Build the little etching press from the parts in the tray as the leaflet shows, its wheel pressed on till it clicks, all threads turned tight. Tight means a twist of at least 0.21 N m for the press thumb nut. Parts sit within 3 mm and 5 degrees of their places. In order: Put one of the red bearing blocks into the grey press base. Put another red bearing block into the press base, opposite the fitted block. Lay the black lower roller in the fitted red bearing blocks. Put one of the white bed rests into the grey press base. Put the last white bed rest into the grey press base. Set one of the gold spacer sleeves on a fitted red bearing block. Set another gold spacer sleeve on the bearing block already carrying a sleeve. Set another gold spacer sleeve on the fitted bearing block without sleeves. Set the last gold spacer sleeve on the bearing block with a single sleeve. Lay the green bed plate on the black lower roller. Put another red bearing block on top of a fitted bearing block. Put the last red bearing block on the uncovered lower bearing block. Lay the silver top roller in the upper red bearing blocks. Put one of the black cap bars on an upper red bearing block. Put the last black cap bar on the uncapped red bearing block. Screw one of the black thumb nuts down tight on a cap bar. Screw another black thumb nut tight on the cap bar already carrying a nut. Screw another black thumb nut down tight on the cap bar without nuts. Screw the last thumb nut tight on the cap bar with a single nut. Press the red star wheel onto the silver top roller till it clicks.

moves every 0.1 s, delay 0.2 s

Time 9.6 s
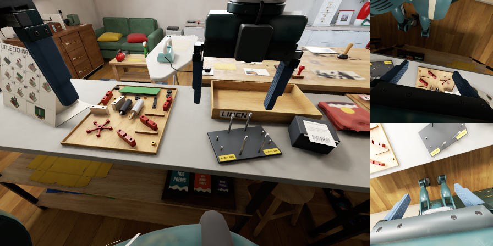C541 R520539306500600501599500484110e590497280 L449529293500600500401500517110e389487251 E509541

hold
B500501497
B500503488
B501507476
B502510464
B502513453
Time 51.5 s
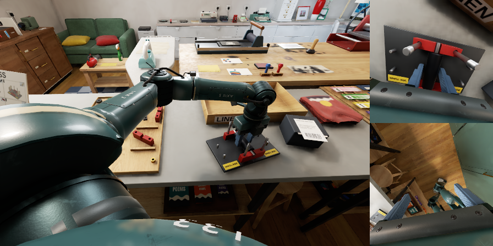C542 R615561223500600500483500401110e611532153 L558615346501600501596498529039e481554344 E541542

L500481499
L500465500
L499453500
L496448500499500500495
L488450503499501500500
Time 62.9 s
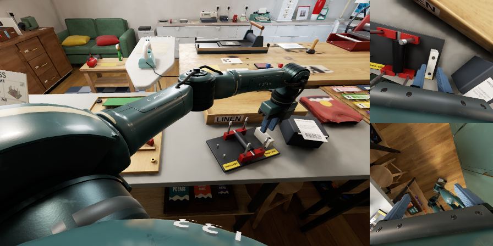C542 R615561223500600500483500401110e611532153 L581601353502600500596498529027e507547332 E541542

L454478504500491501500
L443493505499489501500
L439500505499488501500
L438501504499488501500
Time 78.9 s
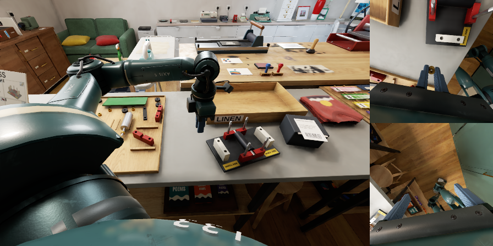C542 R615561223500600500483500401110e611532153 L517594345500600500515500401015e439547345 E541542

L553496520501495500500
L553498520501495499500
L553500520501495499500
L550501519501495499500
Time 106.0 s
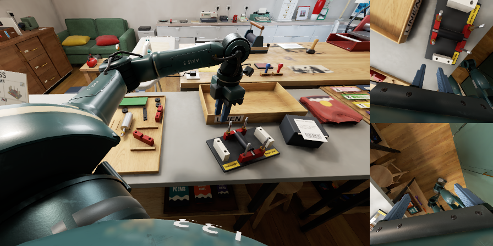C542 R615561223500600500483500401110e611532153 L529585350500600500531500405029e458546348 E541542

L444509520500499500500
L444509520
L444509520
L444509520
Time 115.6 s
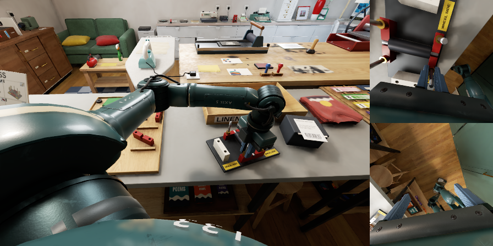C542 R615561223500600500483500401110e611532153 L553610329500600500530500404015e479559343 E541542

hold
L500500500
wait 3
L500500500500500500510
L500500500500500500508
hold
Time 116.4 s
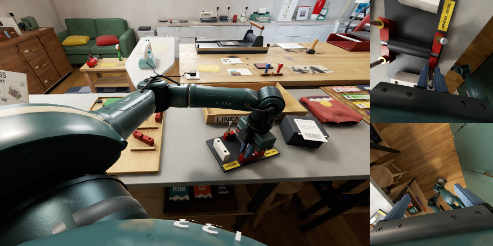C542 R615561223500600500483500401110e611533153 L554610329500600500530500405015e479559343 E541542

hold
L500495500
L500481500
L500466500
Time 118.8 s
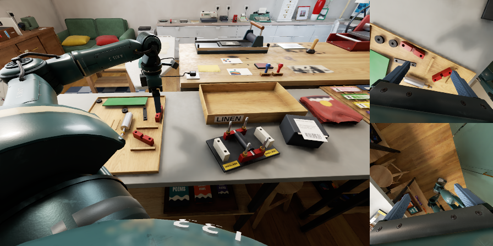C542 R615561223500600500483500401110e611532153 L472590379500600500523500403102e414542332 E541542

L449505529500501500500
L449505529500501500500
L450506529500502500500
L455505526
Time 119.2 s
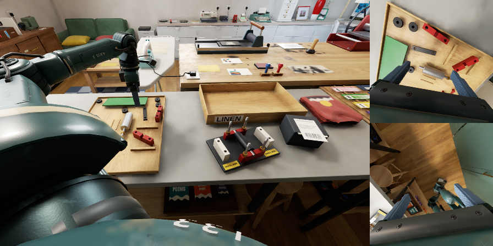C542 R615561223500600500483500401110e611532153 L450593392500600500521500402102e409541329 E541542

L466504520
L477503513
L490501506
hold
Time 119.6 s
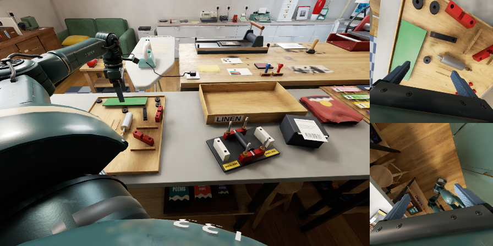C542 R615561223500600500483500401110e611532153 L432595402500600500519500402102e410542330 E541542

L501500500
hold
hold
hold
B499503497
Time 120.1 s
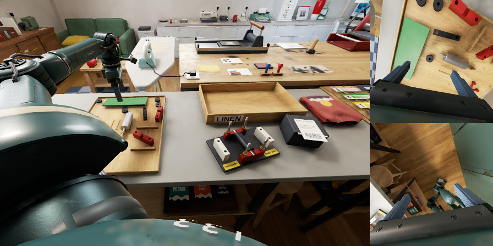C542 R615561223500600500483500401110e611532153 L431595403500600500519500402102e411542330 E541542

B496509492
B492517485
B489524479
B487529474
B486532470
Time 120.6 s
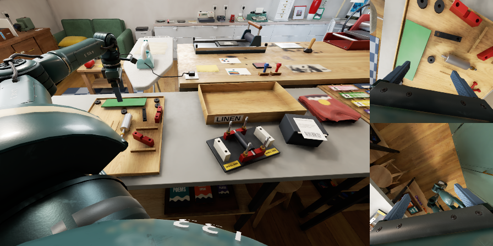C542 R615562224500600500483500401110e611532153 L431595403499600500519501402102e411542330 E541542

B485533469
B485533470
B486530472
B489526476
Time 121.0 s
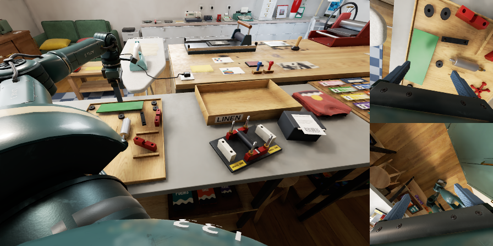C542 R615561223500600500483500401110e611532153 L431595403499600500519500402102e411542330 E541542

B491520482
B494513488
hold
hold
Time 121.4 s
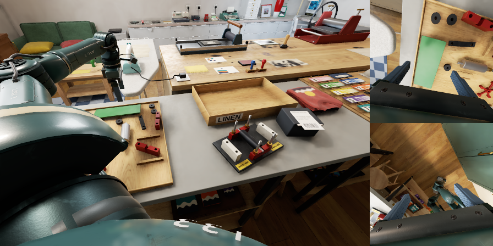C542 R615561223500600500483500401110e611532153 L431595403500600500519500402102e411542330 E541542

hold
hold
hold
hold
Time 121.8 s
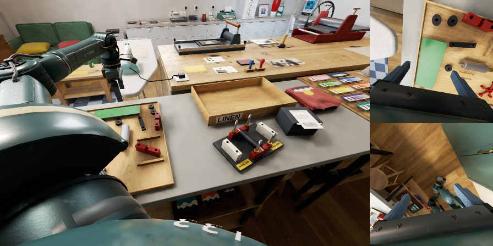C542 R615561223500600500483500401110e611532153 L431595403499600500519501402102e411542330 E541542

hold
L491509494498500499500
L482518488495500499500
L476523484494500498500
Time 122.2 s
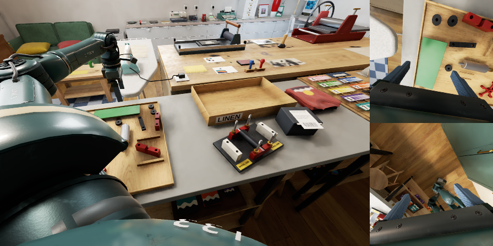C542 R615561223500600500483500401110e611532153 L431595403500600500519500402102e411542330 E541542

L476525483494500498500
L478525485494500498500
L482525488494500499500
L489524492
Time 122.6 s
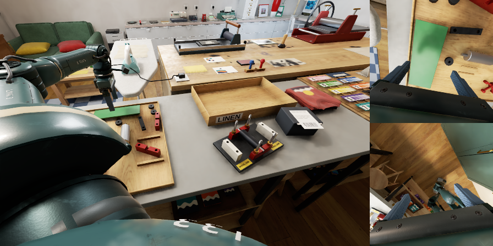C542 R615561223500600500483500401110e611532153 L421606396502600491519491402102e408542328 E541542

L496521497
L499514500
L500509500
hold
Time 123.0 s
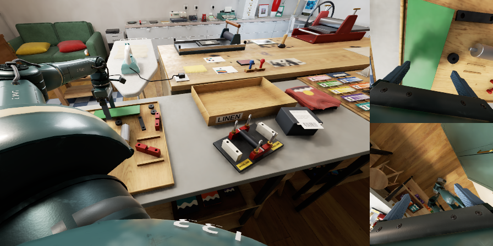C542 R615561223500600500483500401110e611532153 L417616394503599487519486403102e408544328 E541542

L501501500
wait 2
L500500500
L500501498
L501501495
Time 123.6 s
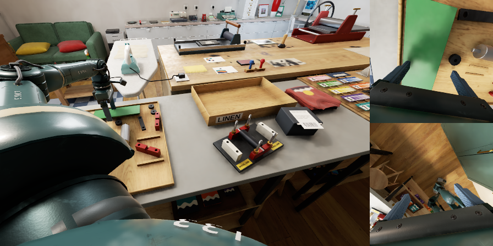C542 R615561223500600500483500401110e611532153 L417617394503599487519486403102e409544328 E541542

L501501494
L501502494
L501502494
L501502494
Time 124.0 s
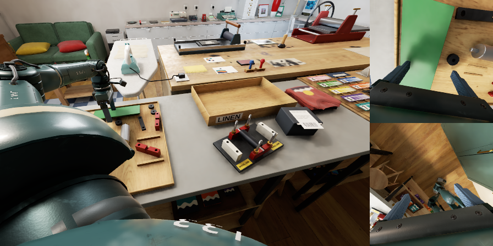C542 R615561223500600500483500401110e611532153 L417617392503599487519487403102e407543327 E541542

L501502495
hold
hold
hold
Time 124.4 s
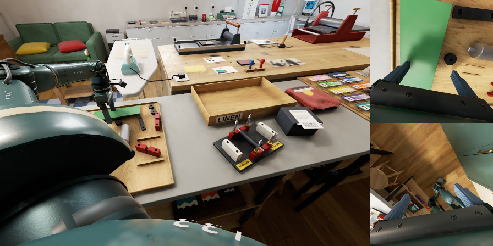C542 R615561223500600500483500401110e611532153 L418618390503599488519487403102e405542325 E541542

L501492501
L503482505
L509477510
L515478514
L515482514
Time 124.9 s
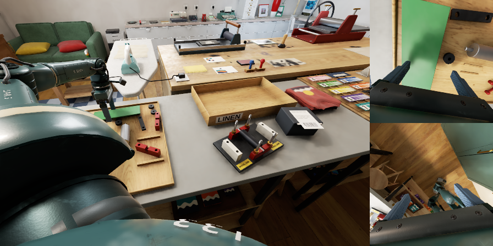C542 R615561223500600500483500401110e611532153 L418614391503599487519487403102e406542325 E541542

L512487511
L507493506
hold
hold
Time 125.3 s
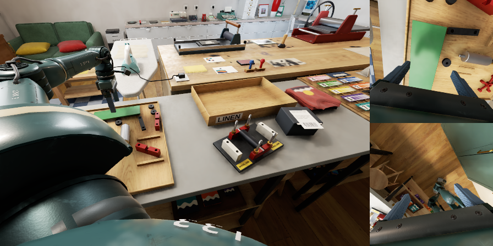C542 R615561223500600500483500401110e611532153 L424606397503599487519487403102e410544329 E541542

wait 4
L499501500
hold
hold
hold
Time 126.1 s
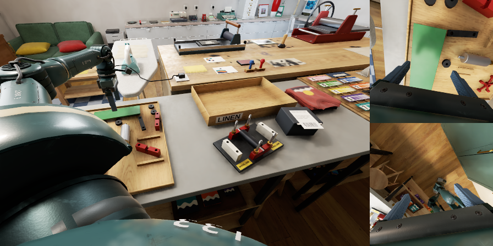C542 R615561223500600500483500401110e611532153 L424605397503599487519487403102e411544330 E541542

L493506501500498499493
L487512503499497499500
L485516504499497499500
L486517503500497499500
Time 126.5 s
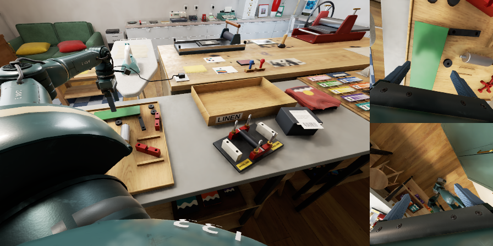C542 R615561223500600500483500401110e611532153 L422607397504599487521486403096e411544330 E541542

L491517501
L497516500
L500513499
L500509499
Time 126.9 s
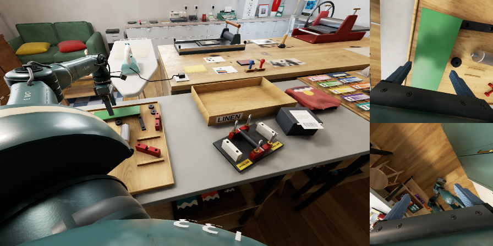C542 R615561223500600500483500401110e611532153 L418614399505599486524485404095e413546332 E541542

L500507499
L501507499
hold
hold
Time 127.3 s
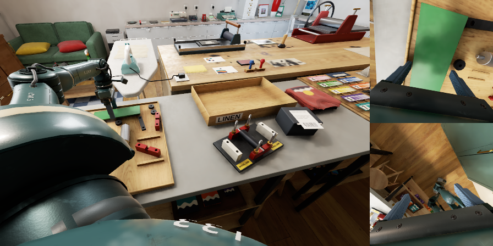C542 R615561223500600500483500401110e611532153 L418619398505599486524485404095e413548332 E541542

L500500500
L500500500500500500473
hold
hold
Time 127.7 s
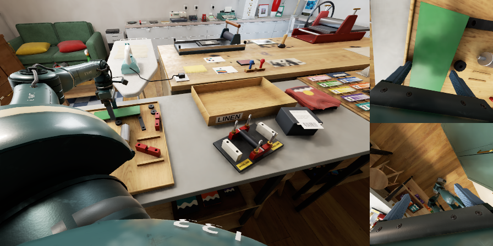C542 R615561223500600500483500401110e611532153 L418619398505599486524486404094e413548332 E541542

hold
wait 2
L500485500
L502469499
L511458496
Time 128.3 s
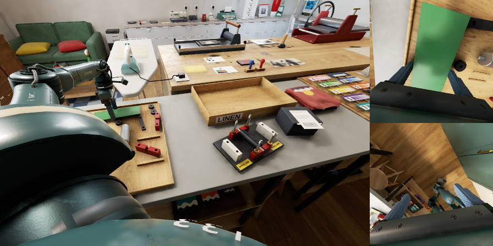C542 R615561223500600500483500401110e611532153 L418619398505599486524485404088e413548332 E541542

L523458492501499500500
L539470488502498500500
L551485485502497500500
L556493483502497501500
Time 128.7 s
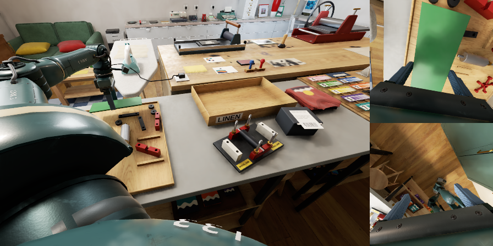C542 R615561223500600500483500401110e611532153 L425602395505599488525487404088e409543329 E541542

L557494482502498501500
L557494481502498500500
L558493481501497500500
L557493482501497501500
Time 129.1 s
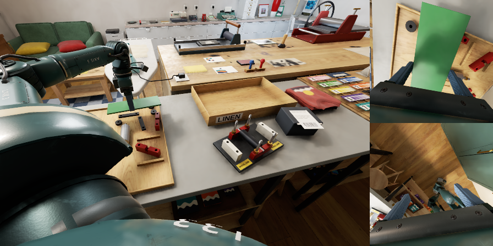C542 R615561223500600500483500401110e611532153 L448599387503600491529491405088e407541327 E541542

L557494482502498501500
L557494482502498500500e520504516
L557493481502497500500e525506517
L557492482502497501500e529508518
